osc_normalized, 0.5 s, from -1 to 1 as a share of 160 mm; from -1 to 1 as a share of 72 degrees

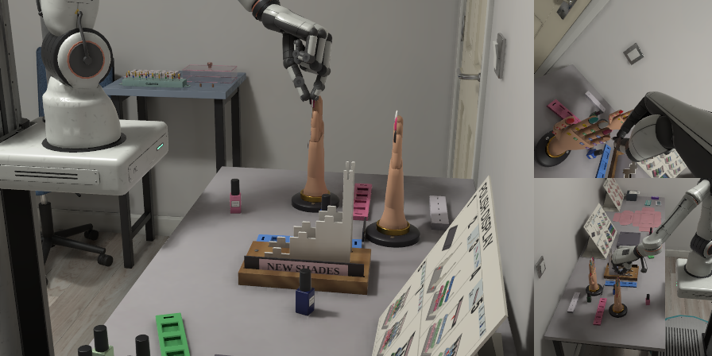R 508 176 272, 10 -34 -93, 99 -5 13, 0, tips 22 58 176, 23 77 178, 9 64 90, -15 61 80, -31 59 73. Base. Camera 693 -1384 627, -17 93 -33, 98 17 -1

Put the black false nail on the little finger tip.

[-0.006, 0.019, -0.067, 0.000, 0.000, 0.000, 1.00, 0.000, 0.000, 0.000, 0.000, 0.000, 0.000, 0.000, 0.000, 0.000, 0.000, 0.000, 0.000, 0.000, 0.000, 0.000, 0.000, 0.000, 0.000]
